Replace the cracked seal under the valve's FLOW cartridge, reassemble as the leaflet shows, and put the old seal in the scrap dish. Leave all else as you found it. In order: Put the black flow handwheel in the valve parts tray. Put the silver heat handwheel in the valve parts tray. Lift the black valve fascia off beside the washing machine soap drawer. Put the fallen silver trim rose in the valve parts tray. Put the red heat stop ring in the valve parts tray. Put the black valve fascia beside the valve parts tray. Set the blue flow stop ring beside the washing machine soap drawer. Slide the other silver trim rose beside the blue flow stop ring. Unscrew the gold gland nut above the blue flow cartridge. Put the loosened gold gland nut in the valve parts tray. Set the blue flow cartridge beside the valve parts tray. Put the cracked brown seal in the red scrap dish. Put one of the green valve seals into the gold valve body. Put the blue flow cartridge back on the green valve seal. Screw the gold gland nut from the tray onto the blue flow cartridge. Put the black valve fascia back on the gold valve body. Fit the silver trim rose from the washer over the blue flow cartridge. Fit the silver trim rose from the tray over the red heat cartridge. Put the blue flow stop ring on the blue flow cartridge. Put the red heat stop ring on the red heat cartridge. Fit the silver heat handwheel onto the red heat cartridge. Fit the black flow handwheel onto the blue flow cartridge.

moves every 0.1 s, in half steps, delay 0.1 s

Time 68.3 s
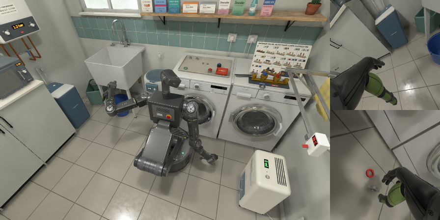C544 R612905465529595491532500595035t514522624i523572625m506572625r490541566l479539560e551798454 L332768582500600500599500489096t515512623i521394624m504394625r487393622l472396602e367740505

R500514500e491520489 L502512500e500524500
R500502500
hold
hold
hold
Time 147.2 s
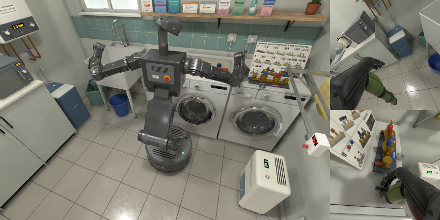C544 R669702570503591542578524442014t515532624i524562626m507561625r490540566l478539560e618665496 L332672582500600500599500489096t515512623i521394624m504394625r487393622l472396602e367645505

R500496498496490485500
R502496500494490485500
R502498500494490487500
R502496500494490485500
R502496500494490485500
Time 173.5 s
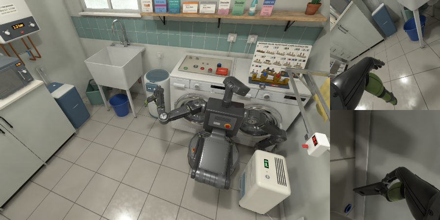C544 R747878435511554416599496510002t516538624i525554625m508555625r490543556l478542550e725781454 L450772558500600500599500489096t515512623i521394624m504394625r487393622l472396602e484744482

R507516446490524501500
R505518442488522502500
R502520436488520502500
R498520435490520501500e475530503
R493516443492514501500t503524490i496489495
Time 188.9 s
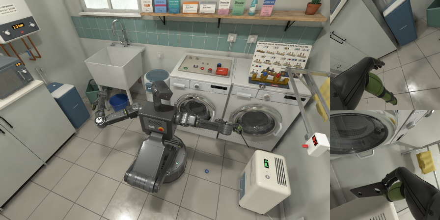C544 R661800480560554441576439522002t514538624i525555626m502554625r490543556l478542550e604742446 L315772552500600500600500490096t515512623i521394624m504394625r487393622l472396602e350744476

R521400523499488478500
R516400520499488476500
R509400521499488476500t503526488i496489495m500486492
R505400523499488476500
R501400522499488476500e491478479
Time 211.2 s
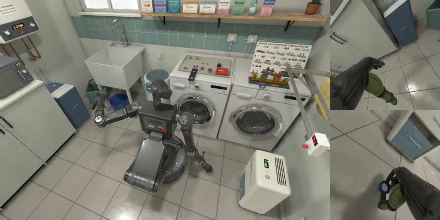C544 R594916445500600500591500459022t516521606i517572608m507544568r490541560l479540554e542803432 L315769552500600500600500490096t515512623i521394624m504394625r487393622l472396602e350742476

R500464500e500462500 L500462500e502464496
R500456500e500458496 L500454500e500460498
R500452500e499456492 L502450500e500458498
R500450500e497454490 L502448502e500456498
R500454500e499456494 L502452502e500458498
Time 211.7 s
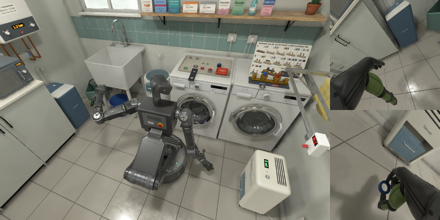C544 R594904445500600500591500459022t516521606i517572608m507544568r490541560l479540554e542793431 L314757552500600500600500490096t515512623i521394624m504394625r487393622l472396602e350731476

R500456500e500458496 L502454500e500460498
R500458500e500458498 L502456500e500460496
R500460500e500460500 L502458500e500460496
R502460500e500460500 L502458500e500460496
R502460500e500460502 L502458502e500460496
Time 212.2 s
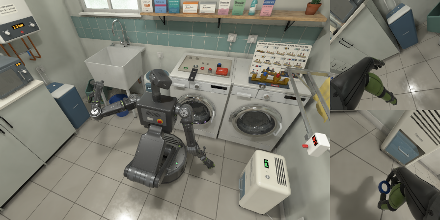C544 R594893445500600500591500459022t516521606i517572608m507544568r490541560l479540554e541781430 L314745552500600500600500490096t515512623i521394624m504394625r487393622l472396602e350720476

R500460500e500460502 L502458502e500460496
R500458502e500458500 L502456500e500460496
R500460500e500458500 L502458500e500460496
R500458500e500458498 L502456500e500460496
R500458500e500458500 L502456502e500458498
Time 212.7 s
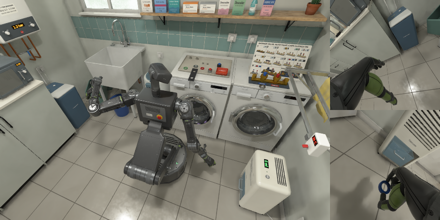C544 R594881445500600500591500459022t516521606i517572608m507544568r490541560l479540554e541770430 L314734552500600500600500490096t515512623i521394624m504394625r487393622l472396602e350708476

R500458500e500458500 L502456502e500458498
R502458500e500460500 L502456500e500460496
R502460500e500460500 L502458500e502460496
R500458500e498460498 L502456500e500460496
R500458500e498458498 L502456500e500460498
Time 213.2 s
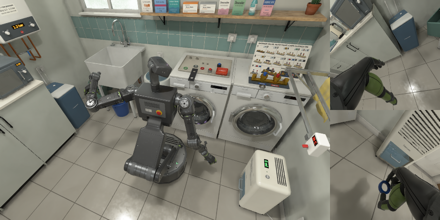C544 R594870445500600500591500459022t516521606i517572608m507544568r490541560l479540554e541758430 L314722552500600500600500490096t515512623i521394624m504394625r487393622l472396602e350696476

R500460500e500460500 L502458502e500460498
R500462502e500460502 L502460502e500460496
R502458500e500458500 L502456502e500460496
R500456500e500456498 L502452500e500458496
R500460500e500458500 L504456500e500458496
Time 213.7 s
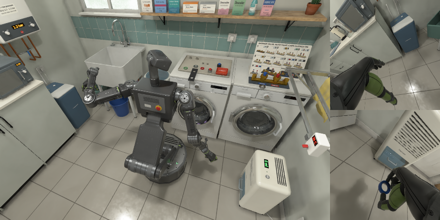C544 R594858445500600500591500459022t516521606i517572608m507544568r490541560l479540554e541747430 L314711552500600500600500490096t515512623i521394624m504394625r487393622l472396602e350685476

R500460500e500460500 L504458500e500460496
R502460500e500460500 L502460500e500462496
R502460500e500460500 L502458502e500460498
R502460500e500460498 L502458502e500460498
R500458500e498460498 L502456502e500462498
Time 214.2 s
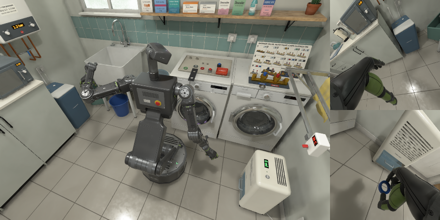C544 R594846445500600500591500459022t516521606i517572608m507544568r490541560l479540554e542733430 L314699552500600500600500490096t515512623i521394624m504394625r487393622l472396602e350671476

R500460500e500460500 L502458500e502462496
R500460502e500458500 L502456500e500460496
R502458502e500460498 L502456500e500460496
R502458500e498460498 L504458502e500460498
R502462498e500460502 L504460502e500460496
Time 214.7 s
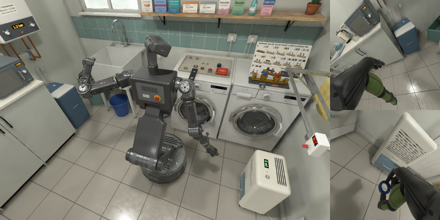C544 R594835445500600500591500459022t516521606i517572608m507544568r490541560l479540554e541724430 L314688552500600500600500490096t515512623i521394624m504394625r487393622l472396602e350662476

R500460500e500460500 L502458500e500460496
R500458502e500458500 L502456500e500460496
R500460500e500458502 L502458500e500460496
R502466500e501462508 L502462502e502460496
R502472500e500466512 L504468502e502464496
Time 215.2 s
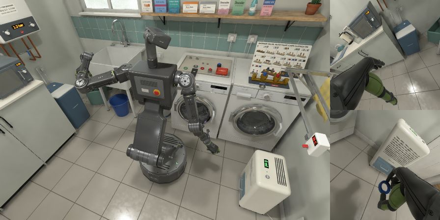C544 R594824445500600500591500459022t516521606i517572608m507544568r490541560l479540554e541713430 L314677552500600500600500490096t515512623i521394624m504394625r487393622l472396602e350651476

R500476502e501474506 L504476500e502472496
R500482502e500482500 L502480500e500482496
R502490500e500490498 L502486500e500492498
hold
hold
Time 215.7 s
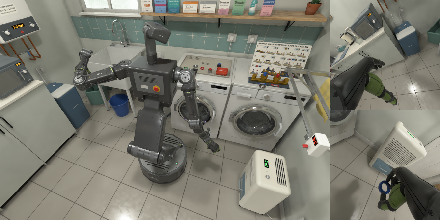C544 R594820445500600500591500459022t516521606i517572608m507544568r490541560l479540554e542706432 L314673552500600500600500490096t515512623i521394624m504394625r487393622l472396602e350644476

hold
R500492500 L502490502
R500478500e499480496 L502478502e500482498
R502464500e500464500 L504462500e500464498
R502454500e499454496 L504450502e500454498
R502450502e499454492 L504448502e500456500
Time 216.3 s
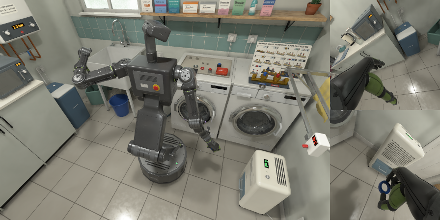C544 R594815445500600500591500459022t516521606i517572608m507544568r490541560l479540554e542702431 L314668552500600500600500490096t515512623i521394624m504394625r487393622l472396602e350640476

R502452500e499454494 L502452500e500458498
R500458500e500458500 L502458500e500458496
R500470500e500466512 L502468500e502462496
Re502480514 Le502478496
hold
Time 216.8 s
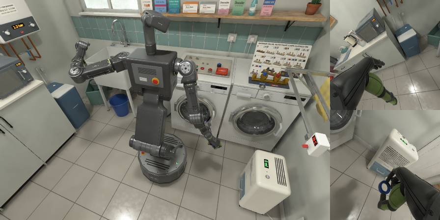C544 R594803445500600500591500459022t516521606i517572608m507544568r490541560l479540554e541690431 L314656552500600500600500490096t515512623i521394624m504394625r487393622l472396602e350629476

hold
L502494500
hold
R502496502
R498488516499496496500
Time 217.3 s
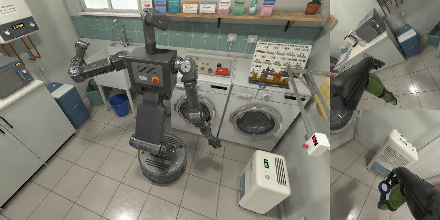C544 R594803445500600500591500459022t516521606i517572608m507544568r490541560l479540554e542690432 L314656552500600500600500490096t515512623i521394624m504394625r487393622l472396602e350628476

R494476533495492489500
R494456550494488483500
R501436557491486477500
R514422552489490472500
R523414543488494470500t500504499i501497498
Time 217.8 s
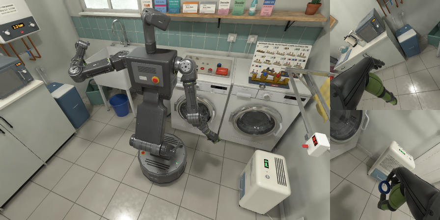C544 R593794455512599496594487467022t516521606i517572608m507544568r490541560l479540554e537689429 L314656552500600500600500490096t515512623i521394624m504394625r487393622l472396602e350628476

R531410538485496472500i501496498m500500499r499501499
R534412533483498476500m500500498l500501499e505496493
R536412533480500479500t500505499m500500497r500501498e512498498
R540410535478500483500i500496499m500500497r500501498l500501498e515502506
R541414539477500489500m500501498r500501498e519504512
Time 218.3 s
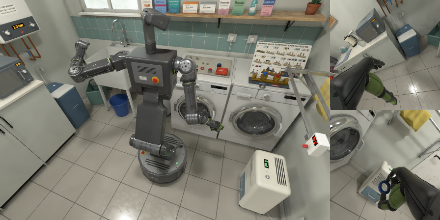C544 R601770465535592483589461475021t516522606i517572607m507544566r490542559l478541553e536688426 L314656552500600500600500490096t515512623i521394624m504394625r487393622l472396602e350628476

R539420539477502493500m500501498r500501498e524506519
R537426539478502499500e530508522
R535432539479502503500e531508524
R533438538483500508500t501503500i501497499e533506526
R533442538484500512500t500502500i500498500m500499502r500499501l501500501e535502527
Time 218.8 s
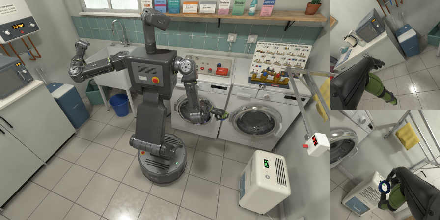C544 R611748475539585464587453483021t516522606i517572607m507545563r490543556l478542551e543689431 L314656552500600500600500490096t515512623i521394624m504394625r487393622l472396602e350628476

R532446536488500515500m500499503r500499503l501499502e537502527
R532446536490498517500i500498499m500499504r500499503
R532448532492496519500l500499502
R534446531496494520500
R537444527501492520500
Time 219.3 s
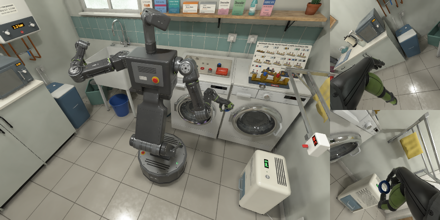C544 R618733484527585455593464489021t516522607i517572607m507544567r490542559l479540554e553690439 L314656552500600500600500490096t515512623i521394624m504394625r487393622l472396602e350628476

R540442521505490521500
R545436514510488519500e545476498
R550430506514488518500
R553420497523486513500
R552416486527486507500
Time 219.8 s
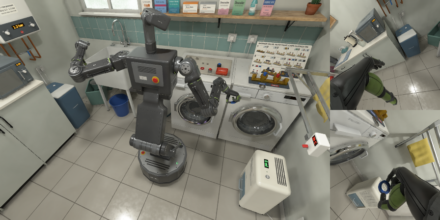C544 R629716490515592463598483496021t516521607i517572607m507544567r490542559l478540554e564685440 L314656552500600500600500490096t515512623i521394624m504394625r487393622l472396602e350628475

R549412478528486502500
R544412473529486496500
R538414471528486489500
R530418468526488485500
R522438472520490486500t501504499i500497499
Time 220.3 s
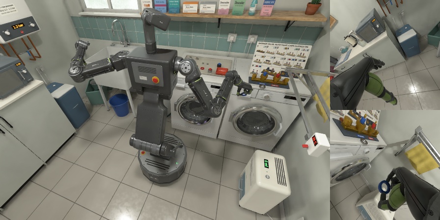C544 R641692485518598491598482506021t516521607i517572607m507544567r490542559l478540554e566679431 L314656552500600500600500490096t515512623i521394624m504394625r487393622l472396602e350628475

R512458481511494489500i500496499m500500499l500501499
R507478493505498495500i500497499r500500499
Rt500502500i500498500
Rm500500501r499500500l501500501
Rr500500501l501499501
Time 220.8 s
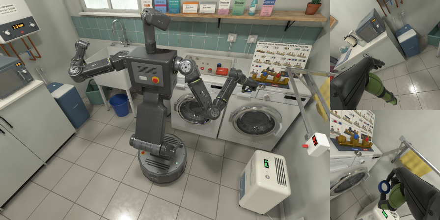C544 R645681481526597502596474509021t517522607i517572607m507544566r490542559l478541553e564679428 L314656552500600500600500490096t515512623i521394624m504394625r487393622l472396602e350628476

hold
B499497505
B496490515
B494482527
B492475539
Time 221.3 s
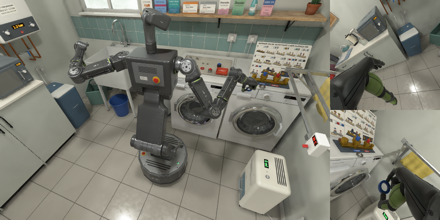C544 R646681485526596503596473512021t516522607i517572607m507544567r490542560l479540554e566679428 L314657546501600500600499493096t515512623i521394624m504394625r487393622l472396602e352628472

B490469549
B488463557
B487458564
B486455571
B485453575
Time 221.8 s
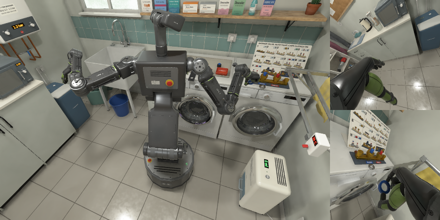C544 R658681509525597508591474532021t516522607i517572607m507544567r490542560l479540554e589679437 L320656499500600500599500515096t515512623i521394624m504394625r487393622l472396602e370628438

B485451576
B485451576
B486452574
B486454571
B487457566
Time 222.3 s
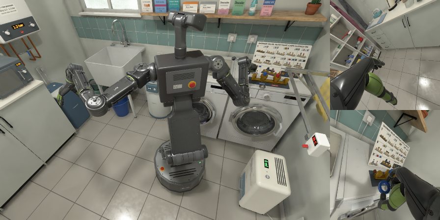C544 R664681546521597515578474557021t516522607i517572607m507544567r490542560l479540554e619679457 L344656439500600500591500542096t515512623i521394624m504394625r487393622l472396602e409628395

B488462559
B490468549
B492475540
B494482529
B496489518
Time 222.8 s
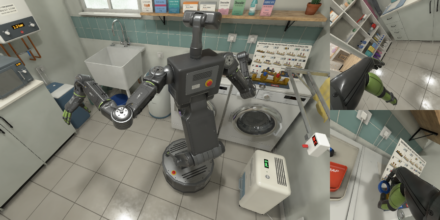C544 R663682572518597519566474571021t516522607i517572607m507544567r490542560l479540554e637679477 L370655405500600500581500559096t515512623i521394624m504394625r487393622l472396602e444628372

hold
hold
hold
hold
hold
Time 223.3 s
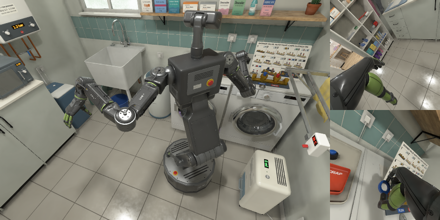C544 R661681574518597519564474572021t516522607i517572607m507544567r490542560l479540554e639679480 L371656401500600500579500561096t515512623i521394624m504394625r487393622l472396602e450628370

hold
hold
hold
R500502502
R508518503496500503500
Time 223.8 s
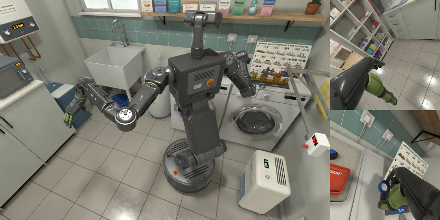C544 R662681574518597519564474572021t516522607i517572607m507544567r490542560l479540554e639679480 L372656401500600500579500561096t515512623i521394624m504394625r487393622l472396602e450628370

R518536502489500509500
R528552503484498514500
R532562504482498516500
R532568504482498516500
R528568503484498514500t500503499
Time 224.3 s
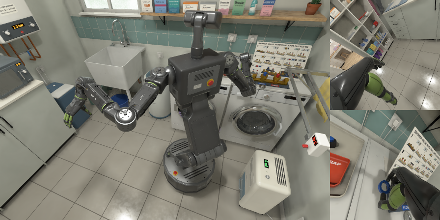C544 R669696574505600505565493575021t516522607i517572607m507544567r490542560l479540554e640678482 L372656401500600500579500561096t515512623i521394624m504394625r487393622l472396602e450628370

R520564502491498509500t500504499i500497499
R510560503495500505500i501496499m500500499r500500499l500501499
R502550502t501504499m500500498r500500498
R498538502t501503499i501497499
R498522500t500502499i500498499m499500500r499500500
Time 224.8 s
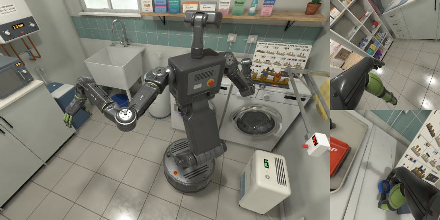C544 R671710574500600500565500576021t516522607i517572607m507544566r490542559l478541553e638679483 L372656401500600500579500561096t515512623i521394624m504394625r487393622l472396602e450628370

Rm500500501r500500501l500499501
Rm500500502r500500502
R500498502
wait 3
R500498504
Re506494499
hold
